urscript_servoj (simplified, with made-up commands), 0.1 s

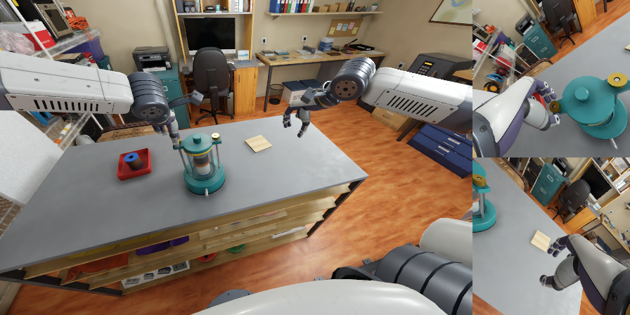R joints 130 75 -121 114 84 -61 31, 525 -339 244, 0 0 -100, 99 17 0, 51, tips 15 14 125, 24 79 125, 6 80 125, -10 40 66, -21 40 59. L joints 127 21 -125 102 82 -59 89, 588 70 230, 0 0 -100, -99 -10 0, 32, tips 15 -23 124, 24 -71 125, 6 -70 125, -10 -40 66, -22 -39 59. Torso joints 674. Base. Camera 129 -20 568, 68 -18 -71, -26 -97 0
right: servoj([2.2734, 1.3058, -2.1125, 1.9891, 1.4718, -1.0584, 0.5433])
right: rq_move(121)
right: set_thumb([0.015, 0.014, 0.125])
right: set_index([0.024, 0.079, 0.125])
right: set_middle([0.006, 0.080, 0.125])
right: set_ring([-0.010, 0.040, 0.066])
right: set_little([-0.021, 0.040, 0.059])
left: servoj([2.2225, 0.3669, -2.1853, 1.7851, 1.4264, -1.0359, 1.5458])
left: rq_move(169)
left: set_thumb([0.015, -0.023, 0.124])
left: set_index([0.024, -0.071, 0.125])
left: set_middle([0.006, -0.070, 0.125])
left: set_ring([-0.010, -0.040, 0.066])
left: set_little([-0.022, -0.039, 0.059])
set_torso([0.674])
set_base([0.000, 0.000, 0.0000])

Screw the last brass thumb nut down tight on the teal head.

right: servoj([2.2722, 1.3051, -2.1132, 1.9894, 1.4710, -1.0572, 0.5446])
right: set_thumb([0.015, 0.014, 0.124])
right: set_little([-0.021, 0.039, 0.059])
left: servoj([2.1916, 0.2058, -2.1636, 1.6411, 1.5558, -1.3551, 1.9654])
left: set_thumb([0.015, -0.022, 0.124])
left: set_little([-0.021, -0.040, 0.058])
set_base([0.000, 0.000, -0.0001])
